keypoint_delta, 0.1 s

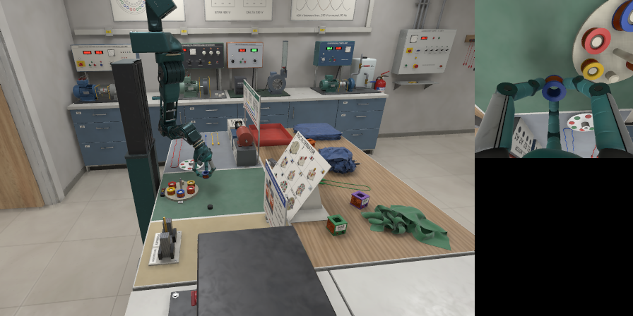R -169 664 1235, 6 99 12, -85 -2 53, 33, tips 0 -25 152, 22 13 151, -21 12 152. Base. Camera 752, 0 42 91, 100 1 0

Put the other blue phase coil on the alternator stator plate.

R456500497480502496513501490t500521490i475486486m526484484 B500500500
